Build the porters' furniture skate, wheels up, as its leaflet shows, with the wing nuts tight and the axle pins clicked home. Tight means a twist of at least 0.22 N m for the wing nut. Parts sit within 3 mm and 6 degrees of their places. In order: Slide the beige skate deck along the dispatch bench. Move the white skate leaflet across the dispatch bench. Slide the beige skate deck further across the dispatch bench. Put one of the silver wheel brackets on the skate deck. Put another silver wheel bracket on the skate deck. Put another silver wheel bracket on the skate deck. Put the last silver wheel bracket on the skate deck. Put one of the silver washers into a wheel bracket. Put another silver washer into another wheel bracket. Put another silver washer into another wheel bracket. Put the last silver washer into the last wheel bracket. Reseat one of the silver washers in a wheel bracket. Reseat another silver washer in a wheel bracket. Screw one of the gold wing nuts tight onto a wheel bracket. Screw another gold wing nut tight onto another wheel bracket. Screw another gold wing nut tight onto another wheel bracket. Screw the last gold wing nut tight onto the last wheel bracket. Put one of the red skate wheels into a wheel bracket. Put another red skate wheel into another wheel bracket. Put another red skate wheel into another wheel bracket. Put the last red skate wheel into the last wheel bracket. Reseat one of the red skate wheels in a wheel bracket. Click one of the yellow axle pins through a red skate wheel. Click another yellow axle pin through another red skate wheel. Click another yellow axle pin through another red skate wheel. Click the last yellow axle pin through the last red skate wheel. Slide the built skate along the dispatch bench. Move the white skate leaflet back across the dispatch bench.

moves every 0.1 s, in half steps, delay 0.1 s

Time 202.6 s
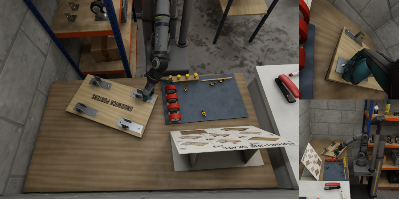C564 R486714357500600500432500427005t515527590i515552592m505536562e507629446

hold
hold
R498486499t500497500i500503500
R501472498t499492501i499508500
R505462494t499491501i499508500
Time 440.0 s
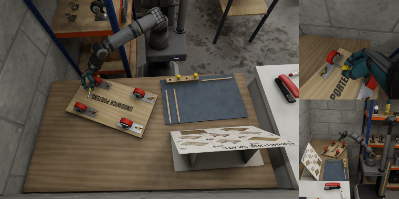C564 R406697362501573431406525525014t513525604i520551605m505552605e497649431

R461578493
hold
hold
hold
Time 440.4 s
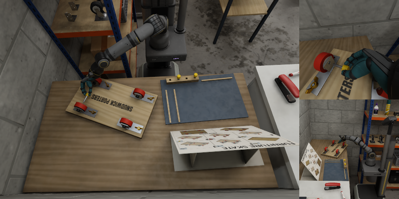C564 R401706361493569428409525533015t513525604i520551605m505552605e495653427

hold
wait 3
R502498501
hold
hold
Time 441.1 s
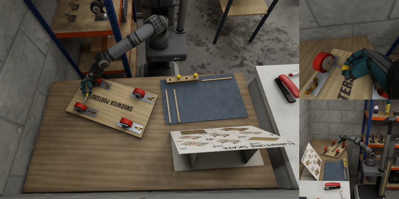C564 R401706361492569428409525533015t513525604i520551605m505552605e495653427

hold
R500496500494492515500
R502494501490486528500
R503492499489486530500
R501494498
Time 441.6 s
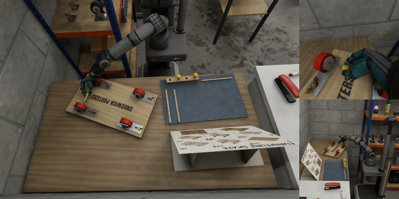C564 R401706361491567426407521530015t513525604i520551605m505552605e495652428

R501496494
R497498492
R496500491
R496500491
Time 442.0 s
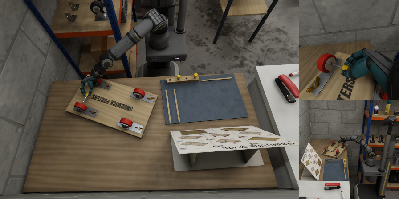C564 R401705360488564424404513526015t513525604i520551605m505552605e495649431

R497500489
R497500489
R497500489
R496500491
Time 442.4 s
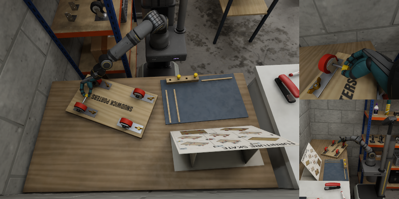C564 R400705358488564424404513526015t513525604i520551605m505552605e494651429

R496500491
R496502491
hold
hold
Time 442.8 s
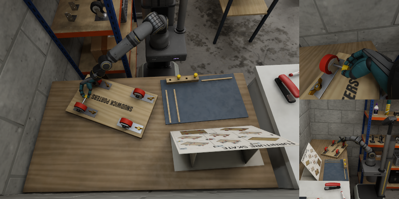C564 R400705357488564424404513526015t513525604i520551605m505552605e494651429

hold
hold
R500498496t500508498i499498500m500496498
R497498492t500511497i499497500m500494498
R497500489497500501500i499496499
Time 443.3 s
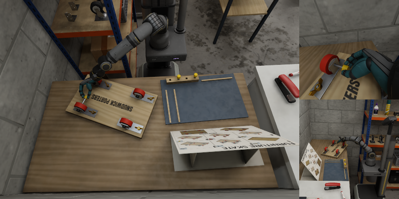C564 R399705356488563424404513526014t513525604i520552605m505552605e494652428

R496502486
R494502486495500502500
R495500484t501511497
R495500488
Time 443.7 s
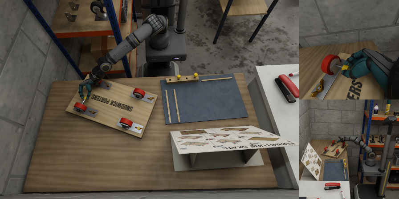C564 R399705355488563423404513526014t513525604i520551605m505552605e493653427

hold
hold
hold
hold
